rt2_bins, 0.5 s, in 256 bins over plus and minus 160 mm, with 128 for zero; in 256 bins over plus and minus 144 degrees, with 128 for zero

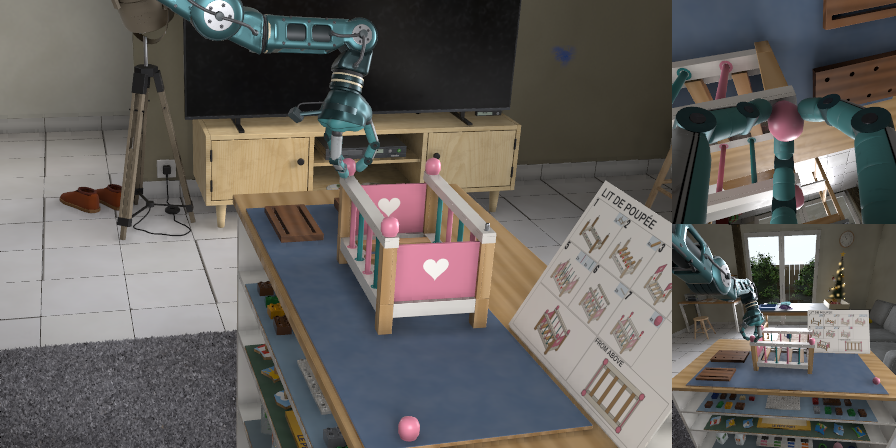R 615 -21 208, 16 18 -97, 62 75 24, 25, tips 0 -21 151, 19 11 151, -17 10 151. Base. Camera 63 -1745 795, 27 89 -36, 96 -28 4

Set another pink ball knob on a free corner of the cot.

0 128 129 128 128 128 72 237 128 128 128 128 128 128 128 128 128 128 128 128
